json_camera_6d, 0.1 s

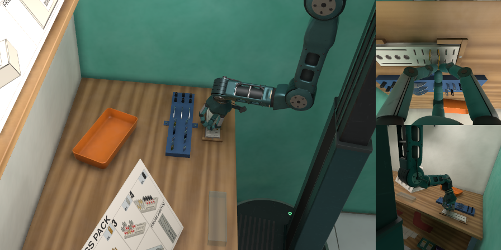R 80 -2 1801, -32 66 68, -53 47 -71, 4, tips 0 -11 152, 9 5 152, -9 5 151. Base. Camera 1292, 6 -71 -70
{"arm": {"position": [0.080, -0.002, 1.801], "rotation": [0.789, 0.581, -0.201, -0.527, 0.472, -0.707], "gripper": 0.004, "thumb": [0.000, -0.011, 0.152], "index": [0.009, 0.005, 0.152], "middle": [-0.009, 0.005, 0.151]}, "base": [0.000, 0.000, 0.000]}

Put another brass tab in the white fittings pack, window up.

{"arm": {"position": [0.080, -0.003, 1.801], "rotation": [0.789, 0.581, -0.201, -0.527, 0.472, -0.707], "gripper": 0.009, "thumb": [0.000, -0.014, 0.153], "index": [0.011, 0.006, 0.152], "middle": [-0.011, 0.006, 0.152]}, "base": [0.000, 0.000, 0.000]}
